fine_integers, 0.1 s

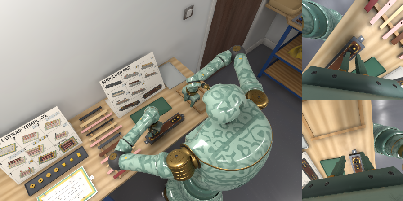R 363 -149 134, 0 1 -100, -100 1 0, 45. L 363 151 99, -1 0 -100, 87 49 -1, 18. Base. Camera -77 474 1277, 44 -32 -84, -62 -78 -3
36260,-14934,13375,-22070,22288,92,4546,36306,15052,9925,-15820,-27035,79,1800,0,0,0

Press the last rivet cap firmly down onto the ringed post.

36349,-14881,13286,-22074,22317,66,4546,36329,15066,9911,-15823,-27033,75,1800,1,-3,0
